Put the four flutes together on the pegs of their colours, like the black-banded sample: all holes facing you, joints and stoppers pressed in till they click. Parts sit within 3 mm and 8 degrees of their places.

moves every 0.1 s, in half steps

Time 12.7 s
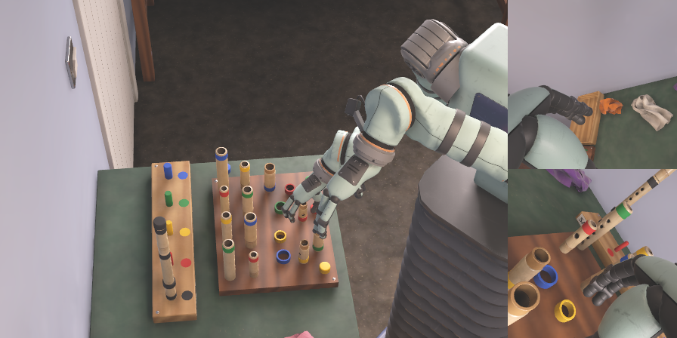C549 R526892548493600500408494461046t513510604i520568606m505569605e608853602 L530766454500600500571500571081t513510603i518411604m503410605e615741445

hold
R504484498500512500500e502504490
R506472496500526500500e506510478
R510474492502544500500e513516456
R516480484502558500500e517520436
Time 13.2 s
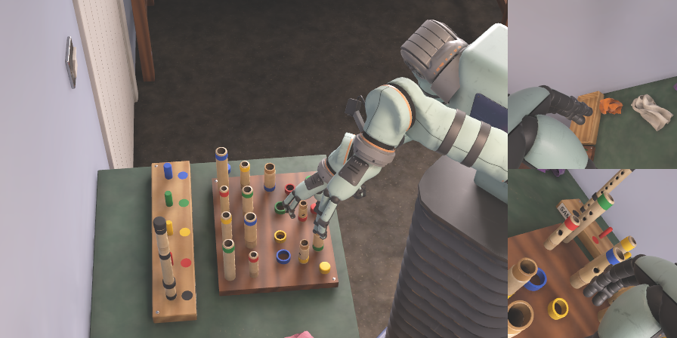C549 R527888546494600502401494485046t513510604i520568606m505569605e609855597 L530766453500600500571500571081t513510603i518411604m503410605e615741445

R529488467500556500500e517516432
R541498455500544500500e517510444
R537512461502522502500e504506476
R526524476502506500500e490502508
R512518490e488500512
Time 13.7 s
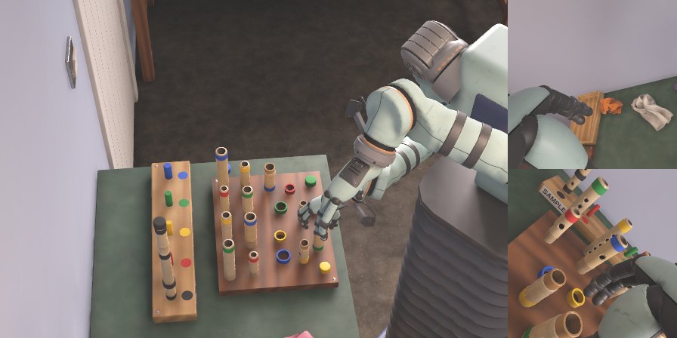C549 R535891538494600505401494511046t513510604i520568606m505569605e611857587 L530766453500600500571500571081t513510603i518411604m503410605e615741445

R504506498498500500500e496498506
hold
hold
R506510500t500503500i500497500m500497500e488500514
R508524502t500505500i500495500m500495500e478500526
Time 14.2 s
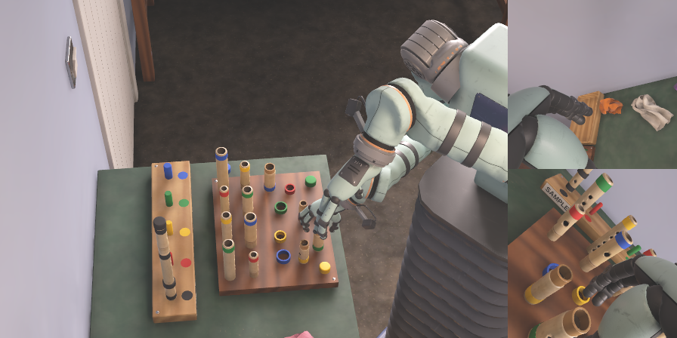C549 R535893537494600504401494511045t513510604i520568606m505568605e610857590 L530766453500600500571500571081t513510603i518411604m503410605e615741445

R504518502t500505500m500495500e484500518
Rt500504500i500494500m500495500e494500504
Rt500504500i500494500m500495500
Rt500504500i500494500m500495500
Rt500504500i500494500m500495500
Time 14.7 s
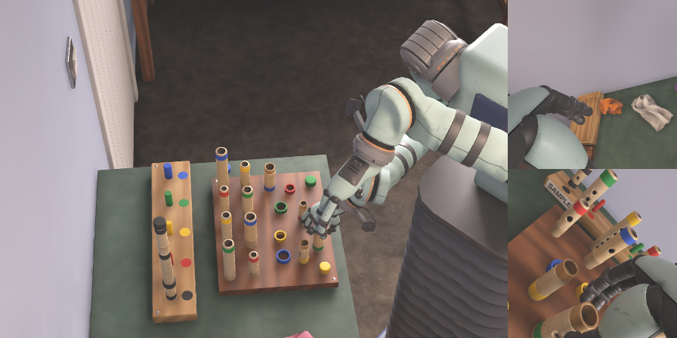C549 R535896538494600504401494511030t513517604i520559606m505560605e608857592 L530766453500600500571500571081t513510603i518411604m503410605e615741445

Rt500504500i500494500m500495500
Rt500504500i500494500m500495500
Rt500504500i500494500m500495500
Rt500504500i500494500m500495500
Rt499500500i500499499m500495500
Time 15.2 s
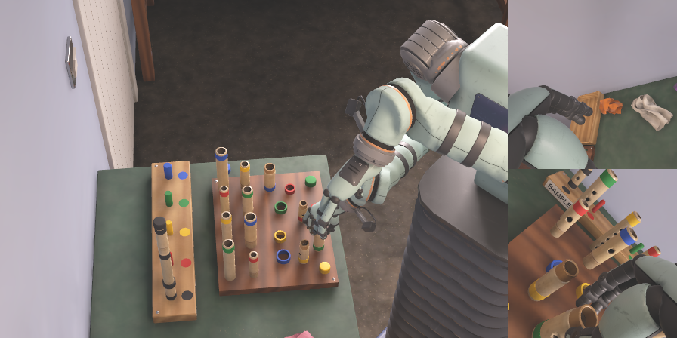C549 R535896538494600504401494511019t513520605i520551606m505553606e608857592 L530766453500600500571500571081t513510603i518411604m503410605e615741445

Rt500504499i500496499m500498499
R504494500t501511497i499494498m500497498
R502470500t501516496i499493498m500496497e486500508
R496442502500498500500t501512497i499494498m500496498e466502517
R478416510500496500500e440504519
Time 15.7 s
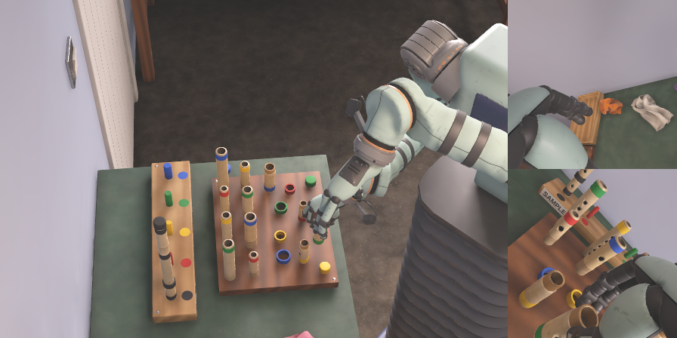C549 R534887538494600504401494510017t513522604i520550606m506553605e605857594 L530766453500600500571500571081t513510603i518411604m503410605e615741445

R456402519500494500500m499495498e428506511
R428416527500494500500t502513497i498493498m499494498e426506497
R407438536502492500500t502515496i498492497m499493497e424504495
R395456542502492500500e418496506
R391466542500492500500t502516496i499491497m500492497e414486520
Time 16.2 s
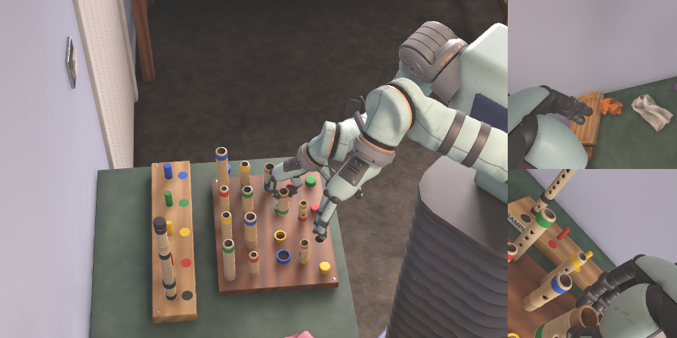C549 R510870547495600504400495503016t513522604i520550606m505552605e584858595 L530766453500600500571500571081t513510603i518411604m503410605e615741445

R391470544500490502500
R391472544500490502500
R389472544500490502500
R389472544500490502500
R389472544500490502500
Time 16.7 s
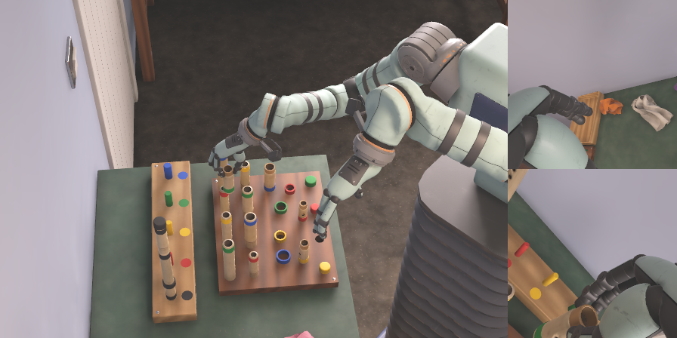C549 R479863559495600503400495493016t513522604i521550606m505552605e561850601 L530766453500600500571500571081t513510603i518411604m503410605e615741445

R389472544500492502500
R389476544500492502500
R391484542500492502500
R401516540500492502500
R417550536500494502500
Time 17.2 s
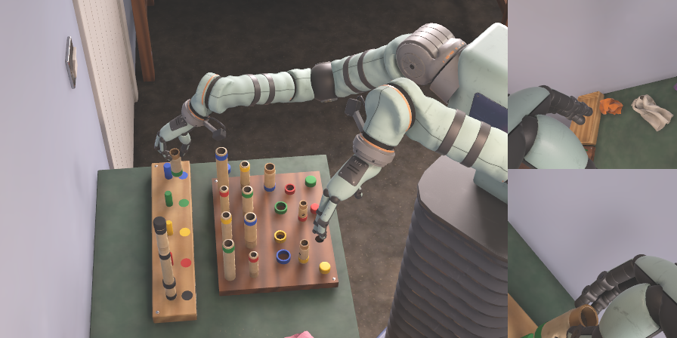C549 R449862570495600502401495485016t513522604i521550606m505552605e542837601 L529766453500600500571500571081t513510603i518411604m503410605e615741445

R448570525502496504500
R480574512502496504500
R498560504
R504540502
R506524500
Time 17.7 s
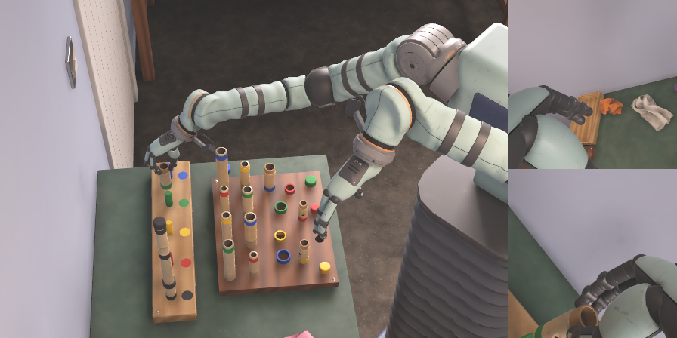C549 R444878572494600502402494483016t513522604i521550606m505552605e540838598 L530766453500600500571500571081t513510603i518411604m503410605e615741445

R504514500
R504506500t503516496i497491497
hold
hold
hold
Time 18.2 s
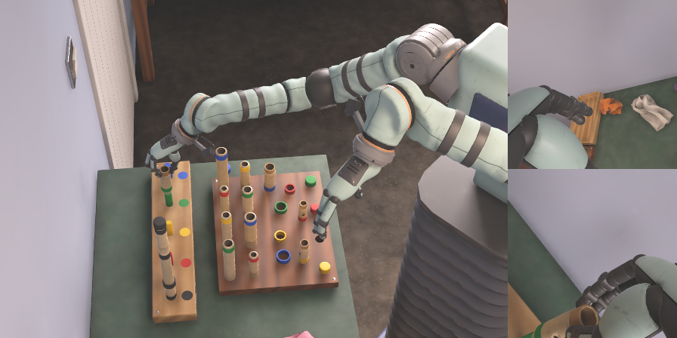C549 R444879572493600503402494483016t514522605i520550606m505552605e540839597 L529766453500600500571500571081t513510603i518411604m503410605e615741445

R502498500498512498500
R500504502496522496500
R500508500498516498500
R504510500
R504512500
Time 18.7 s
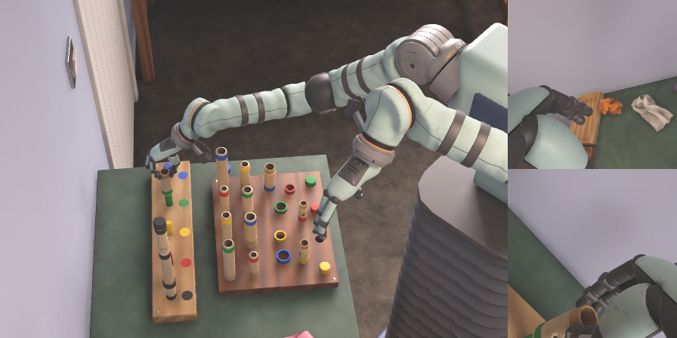C549 R444882572496600501400496494016t514522605i520550606m505552605e540840595 L529766453500600500571500571081t513510603i518411604m503410605e615741445

R504514502
R504508500500500500500
hold
hold
hold
R502508500
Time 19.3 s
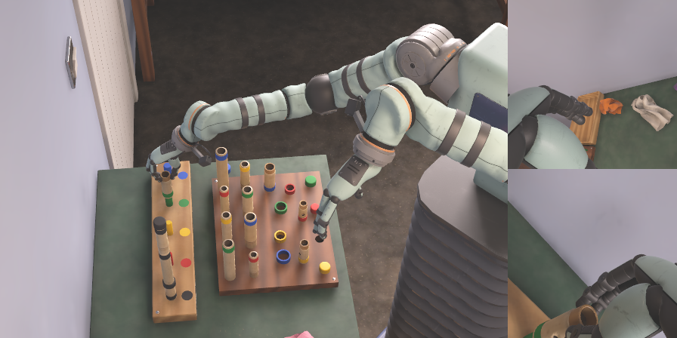C549 R444884572496600501400496494016t514522605i520550606m505552605e540840594 L530766453500600500571500571081t513510603i518411604m503410605e615741445

R502522500
R502530500
R504534500
R504526500
R504514500t501516495
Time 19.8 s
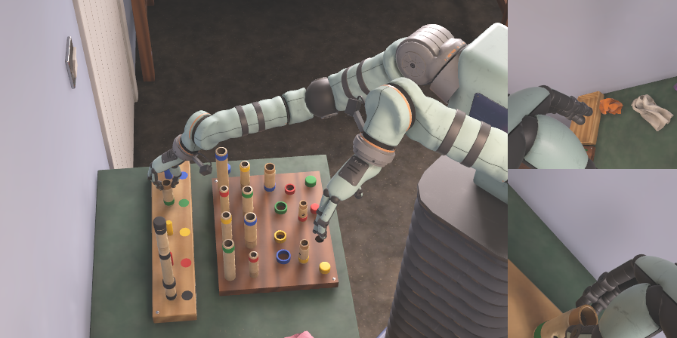C549 R444893573496600501400496494016t514522605i520550606m505552605e540841592 L530766453500600500571500571081t513510603i518411604m503410605e615741445

R504504500
hold
hold
R502498500
hold
Rt501512497i499493498m500494498
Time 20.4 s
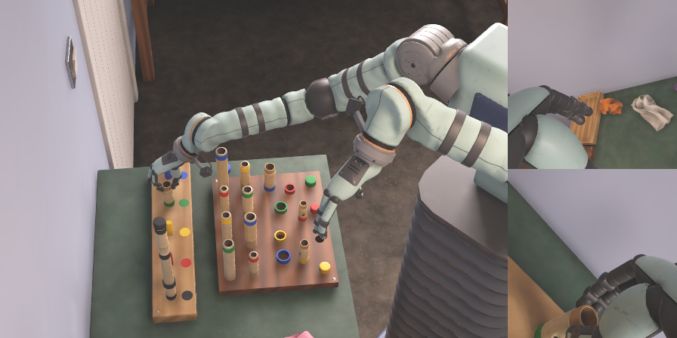C549 R444894572496600501400496494016t513522605i520550606m505552605e540841591 L530766453500600500571500571081t513510603i518411604m503410605e615741445

Rt500504499i500498499m500498499
R502496500t500499500i500501500m500501500
Rt500499500i500501500m500502500
Rt500499500i499502500m500502500
Rt500498500i500503500m500503500
R504494502t500495500i500507500m500506500
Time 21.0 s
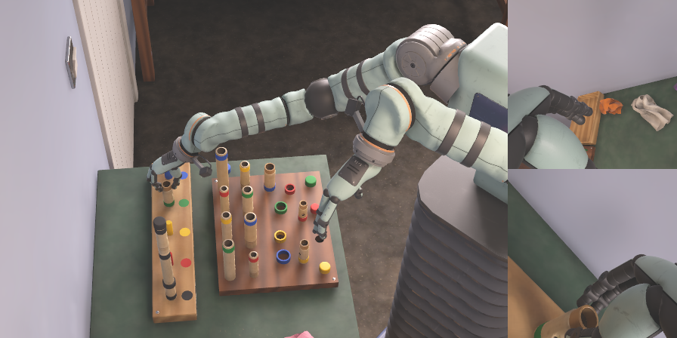C549 R444894572496600501400496494022t513519605i519553606m505555605e540841591 L530766453500600500571500571081t513510603i518411604m503410605e615741445

R504490502t500489500i500513500m500511500
R504482500500498500500t500491500i500512500m500510500
R504462500500492500500t500496500
R506440500500484500500t500501500
R516422504500462500500
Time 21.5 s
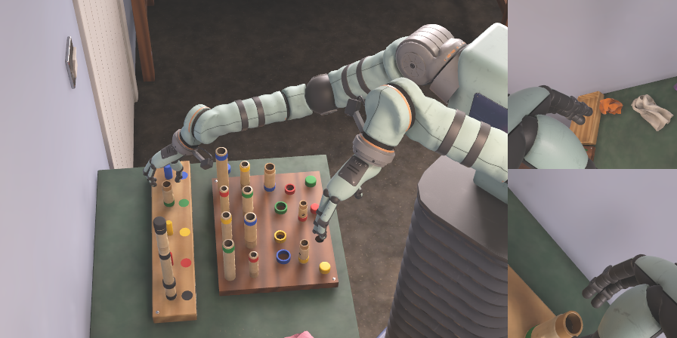C549 R444887573496600501401496487043t513511605i520567606m505566605e540840595 L529766453500600500571500571081t513510603i518411604m503410605e615741445

R530412507500440500500
R550424509500430500500
R566446513498428500500
R574468515498426500500
R576484515498424500500e523490534
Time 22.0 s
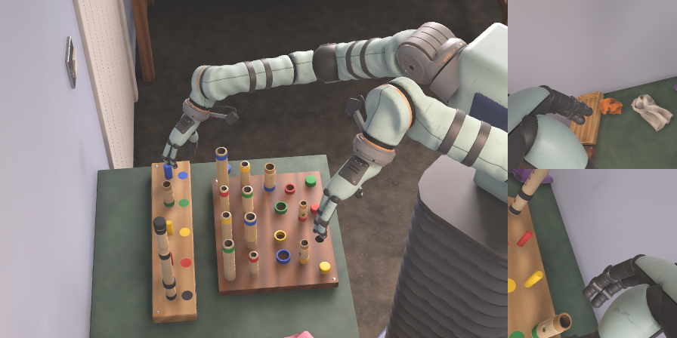C549 R458870575495600499427495431042t513512605i520567606m505566605e546831613 L530765453500600500571500571081t513510603i518411604m503410605e615741445

R574492513498424500500e518496522
R572496513498426498500e510492518
R572498515500426498500
R572498515500426500500
R574498515498426500500
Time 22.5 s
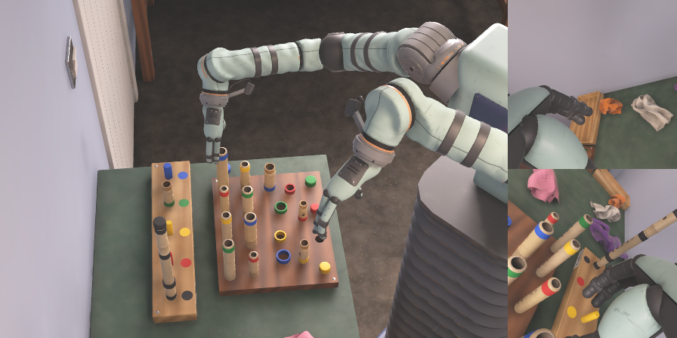C549 R477870579496600496489495401042t513512605i520567606m505566605e550829619 L529766453500600500571500571081t513510603i518411604m503410605e615741445

R574498515498426498500
R574498515500426498500
R576500515500426498500
R580508515500426498500
R578520515500426498500
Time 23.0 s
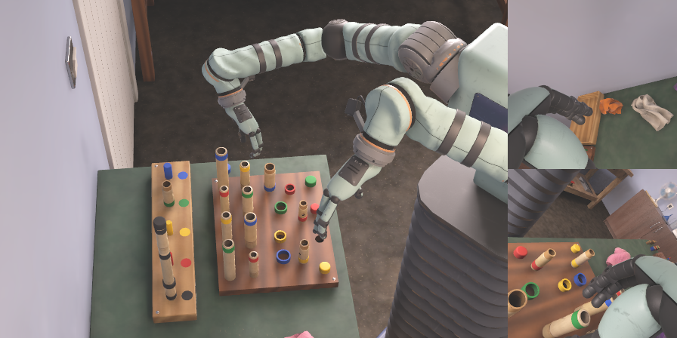C549 R497871583500600494556495417042t513512605i520567606m505566605e551824624 L530766453500600500571500571081t513510603i518411604m503410605e615741445

R564548513500428498500e500512490
R546570509498434498500e493532472
R526568504500454498500
R512552500500476498500
R504528500500490500500
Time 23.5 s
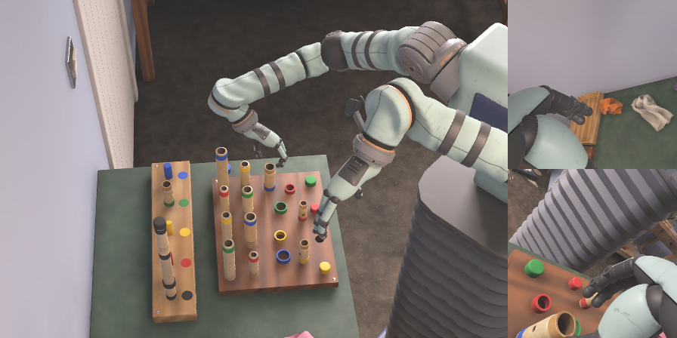C549 R508887585504600494588493454042t513512605i520567606m505566605e550830618 L529766453500600500571500571081t513510603i518411604m503410605e615741445

hold
hold
hold
R504498500502512500500
R502500500502526500500
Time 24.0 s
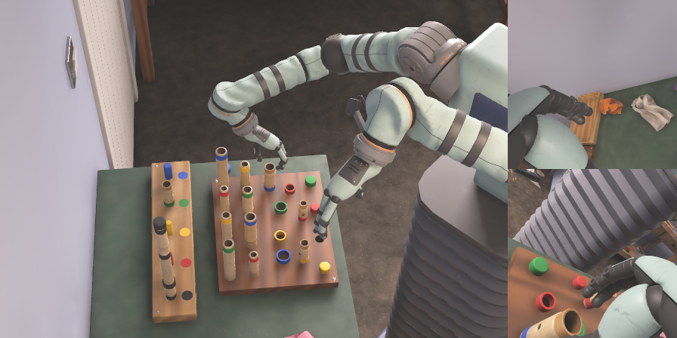C549 R508888585504600494587494452042t513512605i520567606m505566605e551831618 L530766453500600500571500571081t513510603i518411604m503410605e615741445

R502502500500540502500
R504504500500552502500
R504504500500552500500e542524503
R504506500500546500500
R504516498500530500500
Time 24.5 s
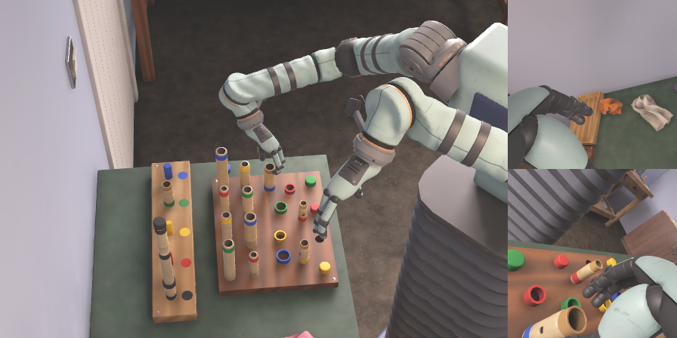C549 R508890585501600494559494419042t513512605i520567606m505566605e561836619 L530765453500600500571500571081t513510603i518411604m503410605e615741445

R504526498500512500500
R502518498
R502504500 L502498500
hold
hold
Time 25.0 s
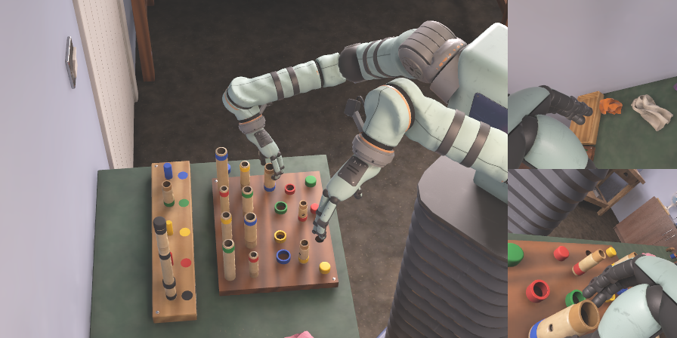C549 R508894585501600493555494416042t513512605i520567606m505566605e562838618 L529766453500600500571500571081t513510603i518411604m503410605e615741445

Rt500503500i500497500m500497500
R502498500t500506500i500494500m500495500
R502498500i500494500m500495500
R502496500t500505500i500493500m500495500
Rt500505500i500492500m500495500
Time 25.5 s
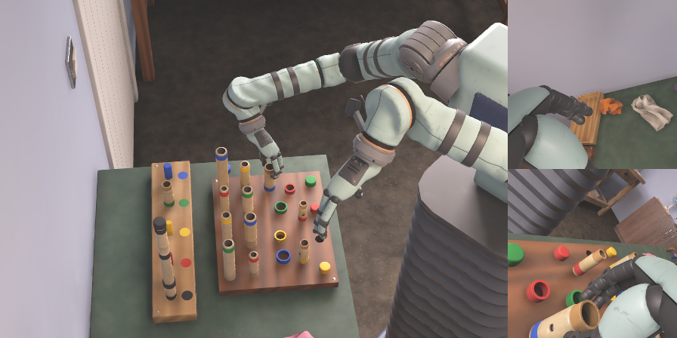C549 R508895585501600493555494416030t513518605i520560606m505561605e562838618 L530766453500600500571500571081t513510603i518411604m503410605e615741445

Rt499505500i500492500m500495500
Rt499505500i500492499m500495500
R504496500t500500499i500498499m500495500
Rm500494500
Rt501508498i499495499m500498499
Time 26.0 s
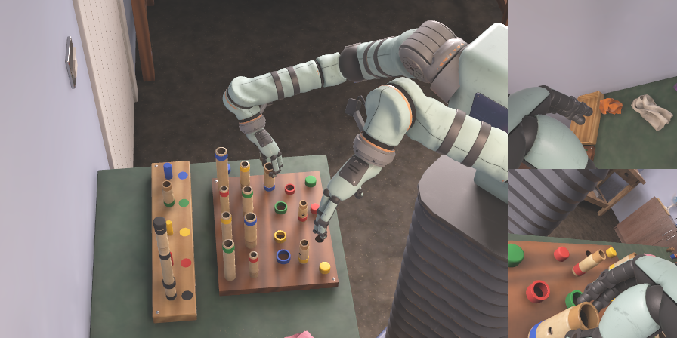C549 R508894585501600494555494417023t512518605i520554606m505554606e562838618 L530766453500600500571500571081t513510603i518411604m503410605e615741445

Rt501512498i499493499m500499498
R502492500500502502500
R502470500500506502500t501509499m500498499
R502444500500510500500t501509498i499493498m500496499
R496412502500522500500t501510498
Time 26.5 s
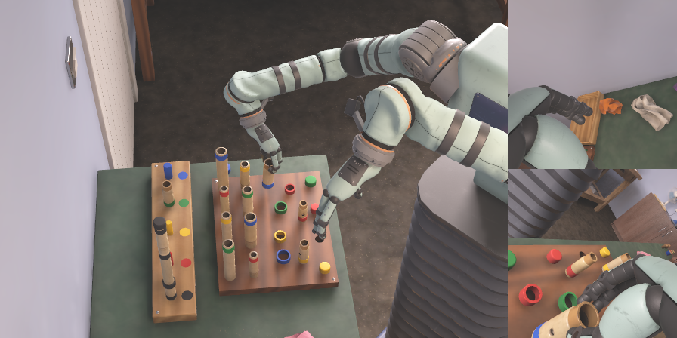C549 R508888585500600494551495414020t512521605i520553606m505555605e563836621 L529766453500600500571500571081t513510603i518411604m503410605e615741445

R490392502498532500500t501511497i499492497e509458540
R474386504498540500500t501513497m500495498e501458532
R454390507500546500500i499492497e486458524
R430406511500550500500t502515496i498491497m500494498
R410426514498552500500t503516496
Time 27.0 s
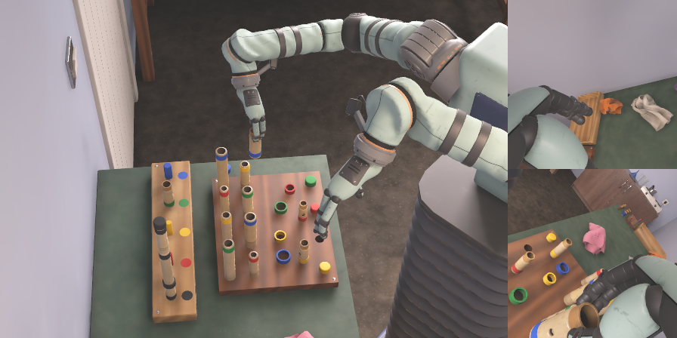C549 R497860586497600495515495401019t511522605i520552605m505554605e561824629 L530766453500600500571500571081t513510603i518411604m503410605e615741445

R396444516498554500500
R388462518500556500500
R386476520500556502500
R386486520500556502500
R384498520500554502500
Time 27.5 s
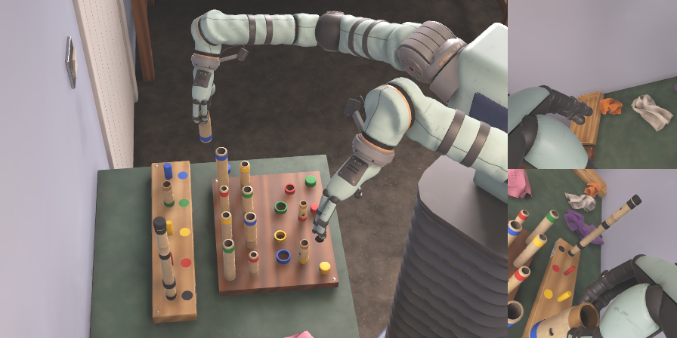C549 R466852591496600495464494407019t512522605i520552605m505554605e545818623 L529766453500600500571500571081t513510603i518411604m503410605e615741445

R388516518502550504500
R408548516502546504500
R432576511502542502500
R460584507502534502500
R486576502502522504500
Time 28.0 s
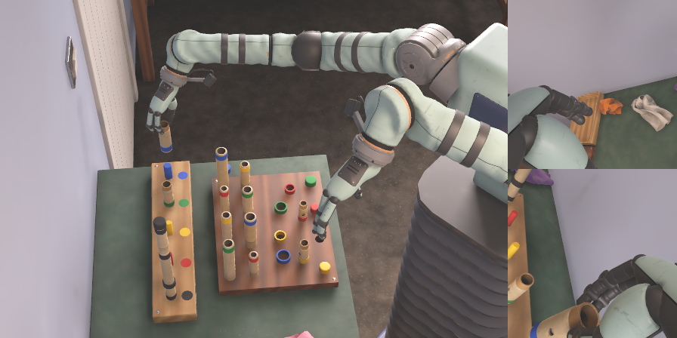C549 R444865595495600497432494426019t512522605i520552605m505554605e533820608 L529766453500600500571500571081t513510603i518411604m503410605e615741445

R500554500502512504500
R504536500
R504522500
R504512500502500500500
R504504500
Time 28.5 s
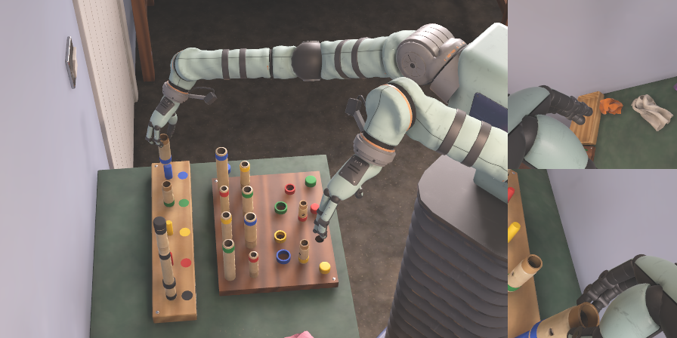C549 R443877595493600498427494432019t512522605i520552605m505554605e533824605 L530766453500600500571500571081t513510603i518411604m503410605e615741445

hold
hold
Rt504516495i499490497
hold
hold
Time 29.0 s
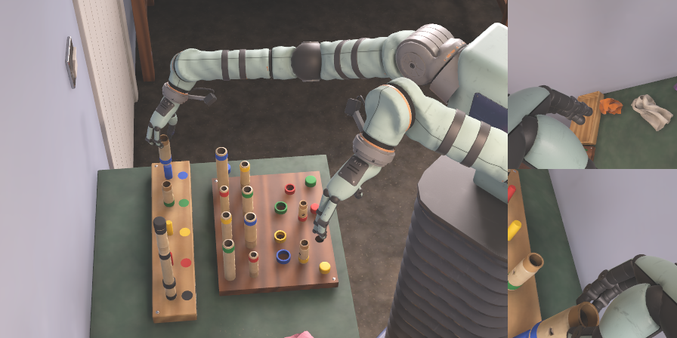C549 R443878595494600499427494432019t513522604i521553606m505555605e533824605 L530766453500600500571500571081t513510603i518411604m503410605e615741445

R504498498500508500500
R504500496500518498500
R504500496500520498500
R506502498502518500500
R504504500502512500500
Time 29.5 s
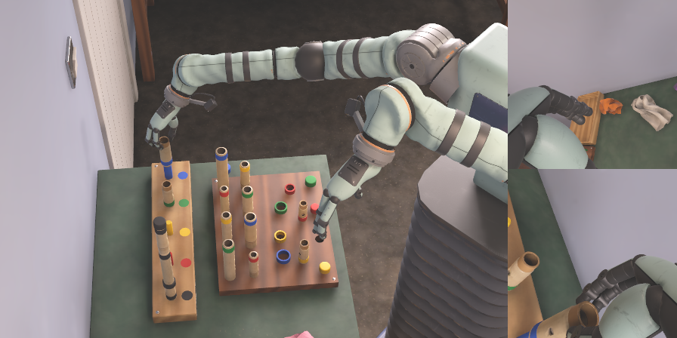C549 R443879595495600500418496442019t513522604i521553606m506555605e535826607 L529766453500600500571500571081t513510603i518411604m503410605e615741445

R504508500500504500500
R504514500
R504514498
R504508498
hold
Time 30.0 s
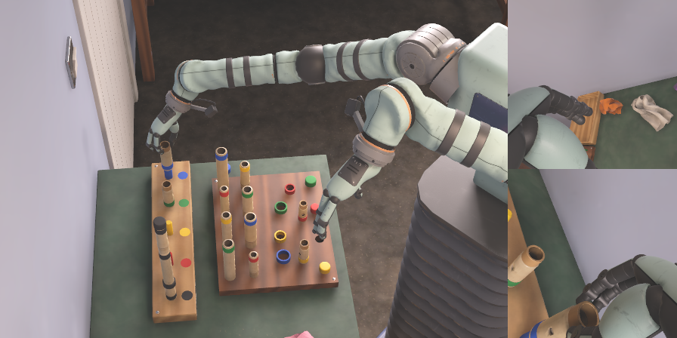C549 R443883595495600500417496444019t513522604i521553606m506555605e535827605 L529766453500600500571500571081t513510603i518411604m503410605e615741445

hold
R504494500
hold
hold
R504508500
R504522500
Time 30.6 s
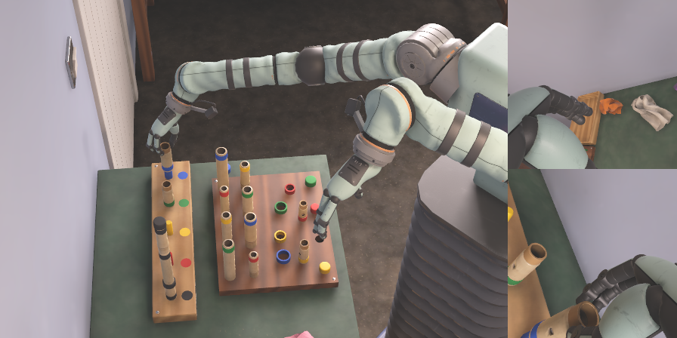C549 R443885595495600500417496444019t513522604i521553606m506555605e535827605 L530766453500600500571500571081t513510603i518411604m503410605e615741445

R504530500
R502532500
R504526500
R504516498t502515496i497489496
R504504500
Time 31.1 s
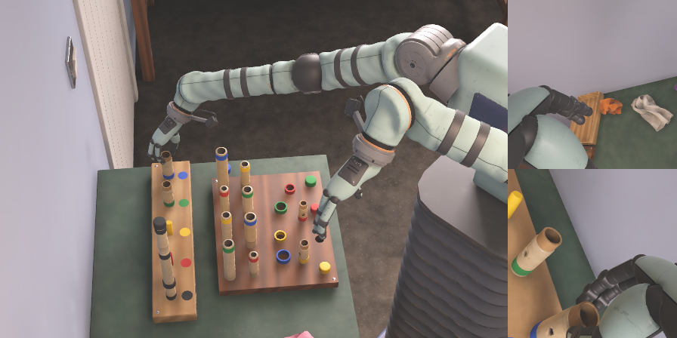C549 R443892595495600500417496444019t513522604i521553606m505554605e532828599 L529766453500600500571500571081t513510603i518411604m503410605e615741445

hold
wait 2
Rt502512497i499492497m500495498
R504496500t501504499i500497499m500498499
Rt500499500i500501500m500501500
Rt500499500i499502500m500502500
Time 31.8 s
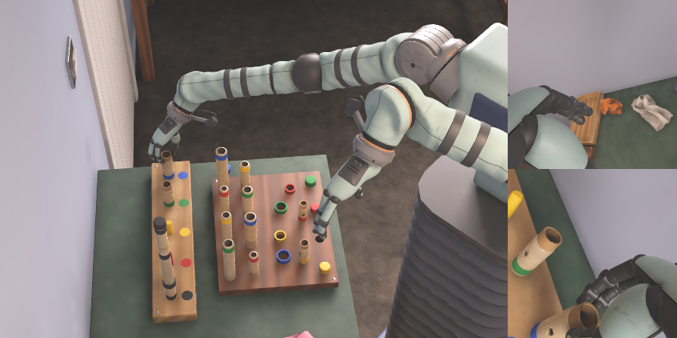C549 R443892595495600500417496444021t512520604i521553605m505555605e532828599 L530766453500600500571500571081t513510603i518411604m503410605e615741445

R504494500t500499500i499502500m500502500
Rt500498500i500502500m500503500
R504490500t500495500i500507500m500505500
R504480498t500492500i500511500m500509500
R504458498500496500500t500495500i500509500m500507500
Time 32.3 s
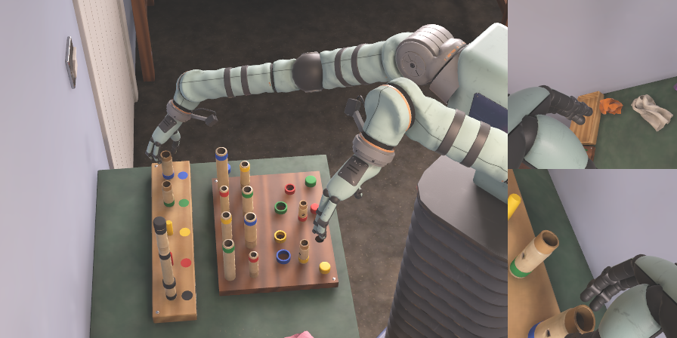C549 R443890595495600501418496443036t512514604i520563606m505563605e533828600 L529766453500600500571500571081t513510603i518411604m503410605e615741445

R510436496500488500500
R532418479498472500500i500501500
R557416459498458500500
R583444438498446500500
R599478424498438500500
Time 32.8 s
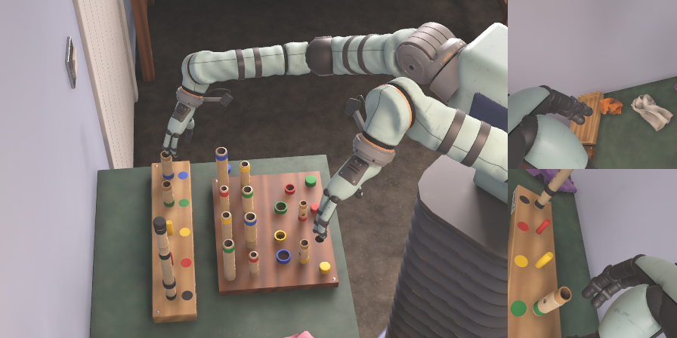C549 R457873584495600499443496418040t512513604i520566606m505565605e541827612 L530766453500600500571500571081t513510603i518411604m503410605e615741445

R604498418498432500500
R604504416498428498500
R604504416498424498500
R607504418498422498500
R606504418496422498500
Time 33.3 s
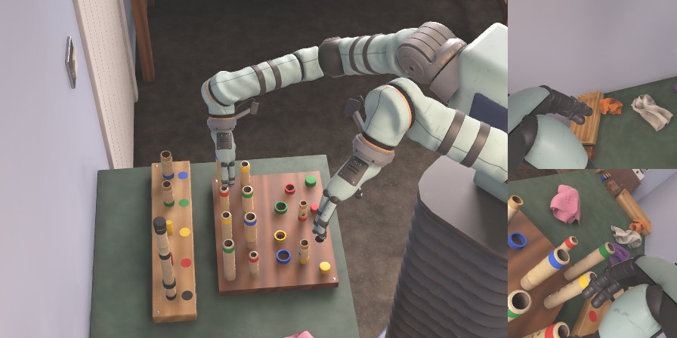C549 R485875562496600496508496400040t512513604i520566606m505565605e548831616 L529766453500600500571500571081t513510603i518411604m503410605e615741445

R606504418496422498500
R606504418498424498500e486512474
R604504416498426498500e481514468
R604504416498430498500e477514462
R602508418498434496500e477518456
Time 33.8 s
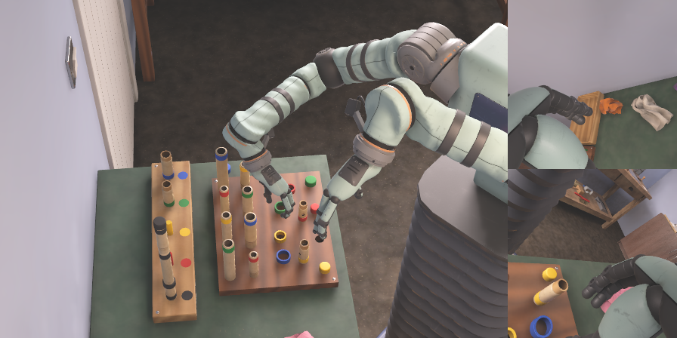C549 R513877539501600494569495428040t512513604i520565606m505565605e545834609 L530766453500600500571500571081t513510603i518411604m503410605e615741445

R591532428498442496500e485530446
R575558443500450498500e499540440
R545562465500466500500
R518554488498484500500
R506530498498494500500
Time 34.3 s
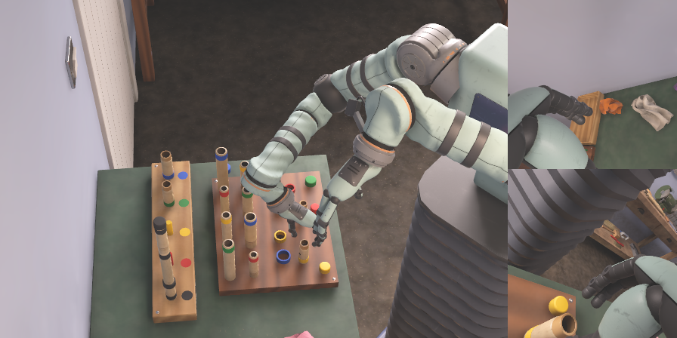C549 R526891529504600494589494454040t512513604i520565606m505565605e545843597 L530766453500600500571500571081t513510603i518411604m503410605e615741445

R502506500
R502498500
hold
R502496500500498500500
R502498500500488500500
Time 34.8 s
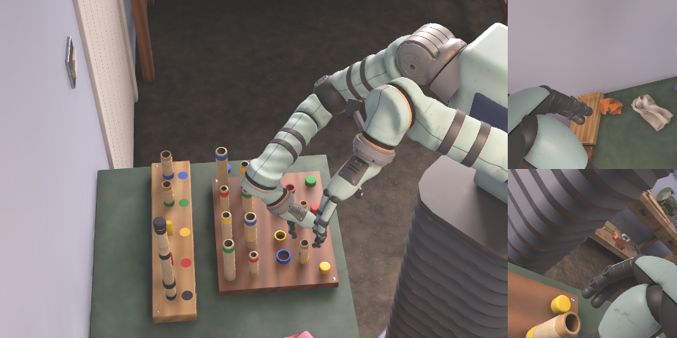C549 R526892529504600494590494457040t512513604i520565606m505565605e545843596 L530766453500600500571500571081t513510603i518411604m503410605e615741445

R502500500500476500500
R500502500500462500500
R500502498500450500500
R500504498500448502500
R502506500500454502500
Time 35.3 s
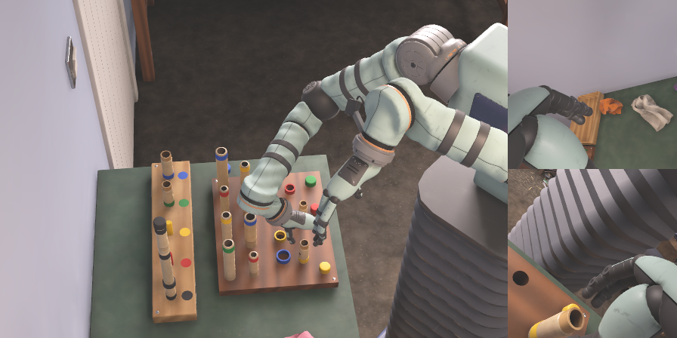C549 R525894529506600496600494496040t512513604i520565606m505565605e538840589 L529766453500600500571500571081t513510603i518411604m503410605e615741445

R502516500500470500500
R504524500500488500500e508516478
R504516500
R504504502
hold
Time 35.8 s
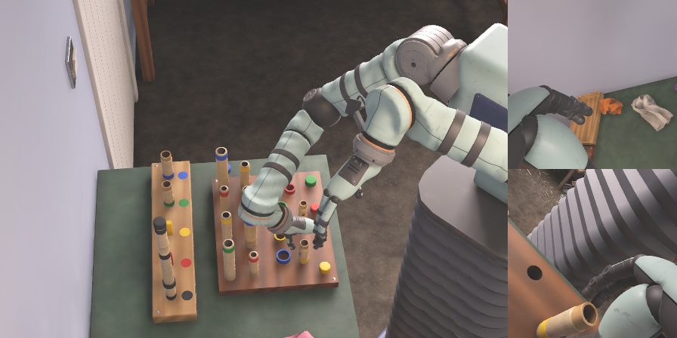C549 R526898529506600497600494505040t512513604i520565606m505565605e538842585 L530766453500600500571500571081t513510603i518411604m503410605e615741445

hold
R502498498t501503500i500497500m500497500
Rt501505500i500494500m500495500
Rt500505500m500495500
Rt500505500i500494500m500495500
Rt500504500i500494500m500495500
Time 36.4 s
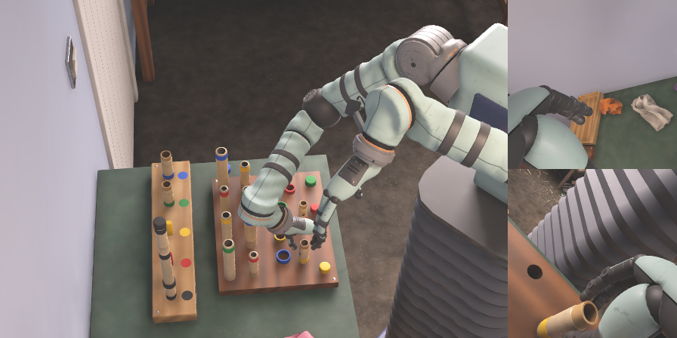C549 R526898529506600497600494505029t513518605i520559606m505560605e538842585 L530766453500600500571500571081t513510603i518411604m503410605e615741445

Rt500504500i500494500m500495500
R502496500t500504500i500494500m500495500
Rt500504500i500494500m500495500
Rt500502500i500497500m500495500
Rt500499500i500499499m500495500
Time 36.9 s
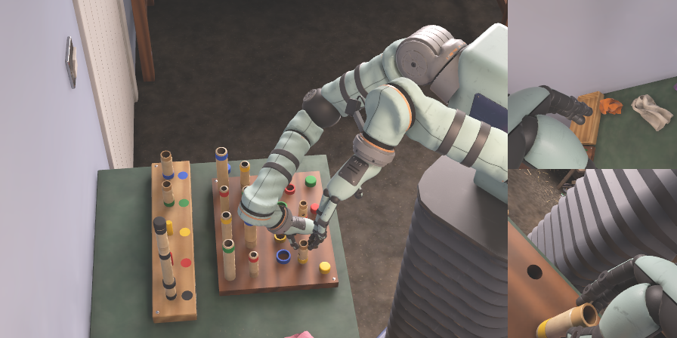C549 R526898529506600497600494505018t513521605i520552606m505552605e538842585 L530766453500600500571500571081t513510603i518411604m503410605e615741445

Rm500497500
R502492502t501508498i499495499m500499499
R502472502500510500500t501511498i499494499m500499499
R502448500500524500500
R498426502500544500500i499494498m500497498
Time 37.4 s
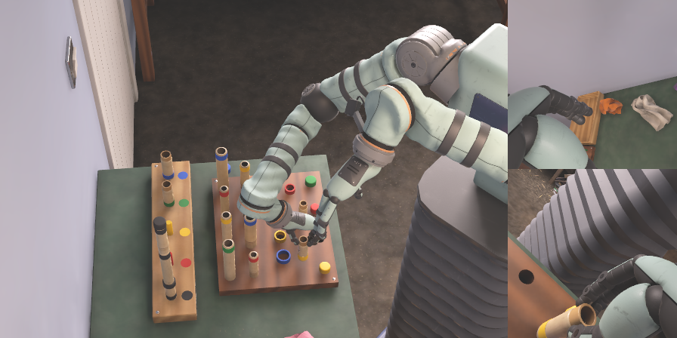C549 R525892529506600496600494496015t513523604i520551606m506551605e537840589 L529766453500600500571500571081t513510603i518411604m503410605e615741445

R490414504500562500500t501509498i499493498m500496498
R482416506500572500500t501511497i499492498m499495498e511478558
R476424508500574498500t501512497m499494498e519484554
R466434511500574498500t502514496i498492497e519484550
R456444513500574500500t502515496i498491497m500494497e521486544
